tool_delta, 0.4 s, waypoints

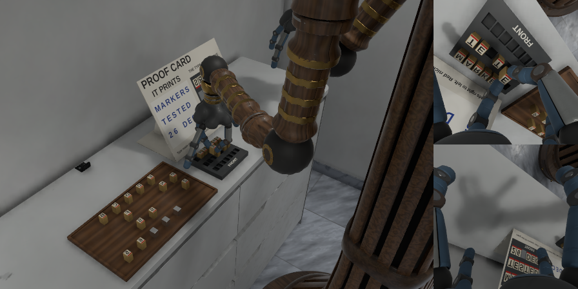R 297 705 1438, 0 100 0, -74 0 -67, 195, tips 0 -110 179, 109 0 179, 0 109 179, -109 0 179. L -5 859 1078, 0 100 0, 81 0 -59, 16, tips 0 18 179, 137 0 164, 0 -18 180, -137 0 164. Camera 1826, 0 62 78, 100 -1 0

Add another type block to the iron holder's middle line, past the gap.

R500500500 L501501507500500500485t500497499i500500500m500504498
